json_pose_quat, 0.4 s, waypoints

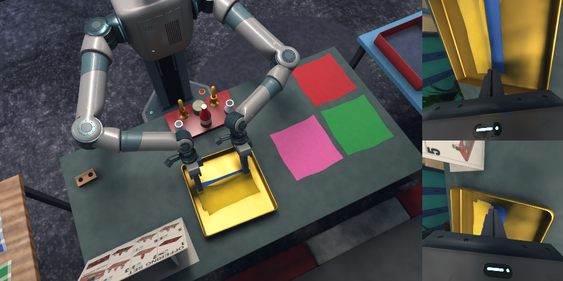R 733 -121 51, 51 -3 -86, -86 6 -51, 2. L 747 95 51, 51 -3 -86, -85 6 -52, 2. Base. Camera 1058 -155 1274, -38 13 -92, 41 91 -4
{"right": {"position": [0.733, -0.121, 0.051], "rotation": [0.182, -0.658, 0.705, -0.194], "gripper": 0.002}, "left": {"position": [0.747, 0.095, 0.051], "rotation": [0.184, -0.658, 0.704, -0.195], "gripper": 0.002}, "base": [0.000, 0.000, 0.000]}

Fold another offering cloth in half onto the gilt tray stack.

{"right": {"position": [0.717, -0.120, 0.033], "rotation": [0.186, -0.657, 0.704, -0.197], "gripper": 0.003}, "left": {"position": [0.732, 0.096, 0.033], "rotation": [0.186, -0.657, 0.703, -0.199], "gripper": 0.003}}
